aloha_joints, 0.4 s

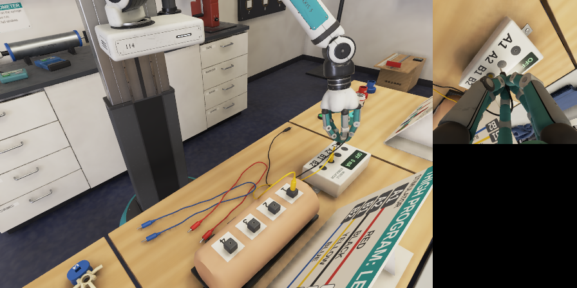R joints -38 66 71 -18 32 54, 636 399 123, 27 0 -96, 96 -3 27, 9, tips 0 -8 148, 11 -1 146, 8 13 150, -8 12 149, -11 -1 147. Torso joints 861. Base. Camera 1012 -244 581, -71 40 -58, 52 85 -6
[-0.662, 1.151, 1.238, -0.312, 0.554, 0.937, 0.06, 0.000, -0.008, 0.148, 0.011, -0.001, 0.146, 0.008, 0.013, 0.150, -0.008, 0.012, 0.149, -0.011, -0.001, 0.147, 0.861, 0.000, 0.000, 0.000]

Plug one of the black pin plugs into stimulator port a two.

[-0.745, 1.152, 1.319, -0.874, 0.526, 1.594, 0.00, 0.000, 0.001, 0.143, 0.004, 0.001, 0.142, 0.002, 0.003, 0.144, -0.003, 0.003, 0.144, -0.005, 0.001, 0.143, 0.861, 0.000, 0.000, 0.000]
